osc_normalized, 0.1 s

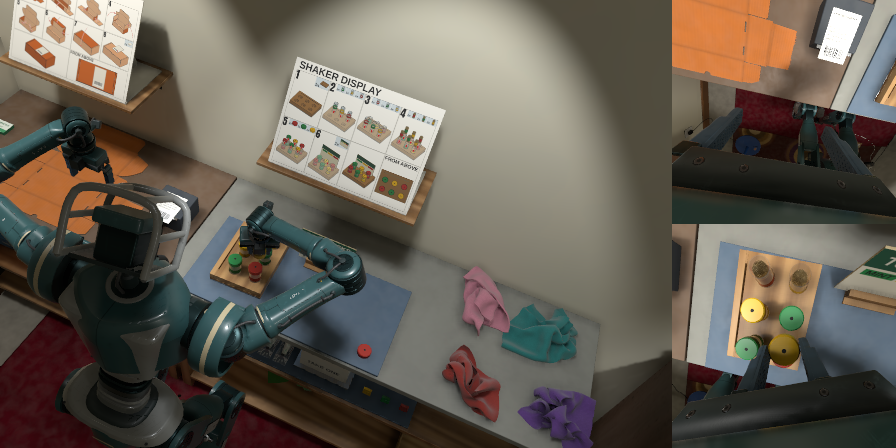R 432 -111 156, 23 11 -97, 44 -90 0, 41. L 332 361 302, 0 0 -100, 0 -100 0, 110. Base. Camera -507 -572 1566, 62 16 -77, 39 -91 12

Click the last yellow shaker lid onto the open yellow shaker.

[0.129, 0.000, -0.024, 0.012, -0.003, -0.042, 0.45, 0.000, 0.000, 0.000, 0.000, 0.000, 0.000, -1.00, 0.000, 0.000, 0.000]
